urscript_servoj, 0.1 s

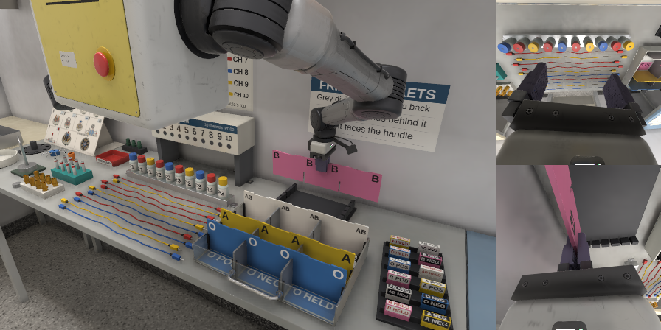R joints 65 19 -98 64 71 -64 -40, 588 -115 143, 6 0 -100, -100 -5 -6, 4. L joints 10 56 -14 122 61 -102 32, 393 369 310, 6 -6 -100, -6 -100 6, 94. Torso joints 606. Base. Camera -354 -528 609, 72 56 -41, 61 -79 -1
servoj([1.1316, 0.3231, -1.7073, 1.1240, 1.2354, -1.1154, -0.7065]) # right
rq_move(245) # right
servoj([0.1796, 0.9704, -0.2369, 2.1340, 1.0632, -1.7767, 0.5580]) # left
rq_move(0) # left
set_torso([0.606])
set_base([0.000, 0.000, 0.0000])

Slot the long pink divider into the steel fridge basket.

servoj([1.1718, 0.4322, -1.7274, 1.3851, 1.2040, -1.1760, -0.5678]) # right
rq_move(255) # right
set_base([0.000, 0.000, -0.0001])
